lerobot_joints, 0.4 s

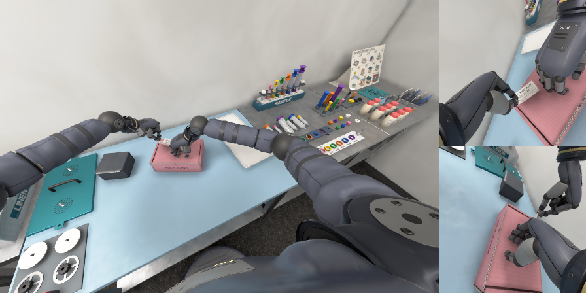R joints 59 22 -71 82 64 -55 -6, 575 6 951, 1 0 -100, 51 86 0, 25, tips 15 27 124, 21 67 125, 4 67 125, -12 67 122, -28 69 109. L joints 79 31 -92 71 89 -37 -7, 673 92 1005, 7 -8 -100, -70 71 -10, 0, tips 14 -41 123, 18 -49 125, 7 -45 63, -10 -43 56, -22 -42 51. Torso joints 800. Base. Head -19 50. Camera 119 -26 1508, 61 -21 -76, -33 -94 0
{"right_j1.pos": 59.1, "right_j2.pos": 22.3, "right_j3.pos": -70.9, "right_j4.pos": 82.1, "right_j5.pos": 64.3, "right_j6.pos": -54.8, "right_j7.pos": -5.9, "right_grip.pos": 26, "right_thumb_x.pos": 14.8, "right_thumb_y.pos": 26.8, "right_thumb_z.pos": 123.9, "right_index_x.pos": 20.7, "right_index_y.pos": 67.0, "right_index_z.pos": 125.1, "right_middle_x.pos": 4.0, "right_middle_y.pos": 66.6, "right_middle_z.pos": 124.9, "right_ring_x.pos": -12.3, "right_ring_y.pos": 67.2, "right_ring_z.pos": 121.6, "right_little_x.pos": -27.7, "right_little_y.pos": 69.4, "right_little_z.pos": 109.4, "left_j1.pos": 79.4, "left_j2.pos": 30.7, "left_j3.pos": -92.5, "left_j4.pos": 71.1, "left_j5.pos": 89.0, "left_j6.pos": -37.2, "left_j7.pos": -6.8, "left_grip.pos": 0, "left_thumb_x.pos": 13.5, "left_thumb_y.pos": -40.5, "left_thumb_z.pos": 123.4, "left_index_x.pos": 17.6, "left_index_y.pos": -48.9, "left_index_z.pos": 124.9, "left_middle_x.pos": 6.6, "left_middle_y.pos": -45.1, "left_middle_z.pos": 62.8, "left_ring_x.pos": -10.5, "left_ring_y.pos": -43.2, "left_ring_z.pos": 55.7, "left_little_x.pos": -21.9, "left_little_y.pos": -41.8, "left_little_z.pos": 50.5, "t1.pos": 799.7, "forward.pos": 0.0, "left.pos": 0.0, "turn_left.pos": 0.0, "pan.pos": -19.2, "tilt.pos": 49.6}

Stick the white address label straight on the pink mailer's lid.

{"right_j1.pos": 58.3, "right_j2.pos": 21.6, "right_j3.pos": -71.8, "right_j4.pos": 80.0, "right_j5.pos": 64.4, "right_j6.pos": -54.8, "right_j7.pos": -6.8, "right_grip.pos": 37, "right_thumb_x.pos": 16.8, "right_thumb_y.pos": 24.7, "right_thumb_z.pos": 125.0, "right_index_x.pos": 22.7, "right_index_y.pos": 74.1, "right_index_z.pos": 127.1, "right_middle_x.pos": 3.2, "right_middle_y.pos": 75.0, "right_middle_z.pos": 128.5, "right_ring_x.pos": -12.3, "right_ring_y.pos": 67.1, "right_ring_z.pos": 121.7, "right_little_x.pos": -27.6, "right_little_y.pos": 69.3, "right_little_z.pos": 109.3, "left_j1.pos": 83.7, "left_j2.pos": 27.8, "left_j3.pos": -98.6, "left_j4.pos": 74.1, "left_j5.pos": 69.0, "left_j6.pos": -41.0, "left_j7.pos": 30.1, "left_grip.pos": 1, "left_thumb_x.pos": 28.0, "left_thumb_y.pos": -70.3, "left_thumb_z.pos": 107.9, "left_index_x.pos": 21.7, "left_index_y.pos": -27.3, "left_index_z.pos": 113.9, "left_middle_x.pos": 6.6, "left_middle_y.pos": -44.9, "left_middle_z.pos": 63.5, "left_ring_x.pos": -10.7, "left_ring_y.pos": -43.5, "left_ring_z.pos": 55.6, "left_little_x.pos": -21.4, "left_little_y.pos": -41.8, "left_little_z.pos": 50.4, "t1.pos": 798.7, "forward.pos": 0.0, "left.pos": 0.0, "turn_left.pos": 0.0, "pan.pos": -19.1, "tilt.pos": 49.6}
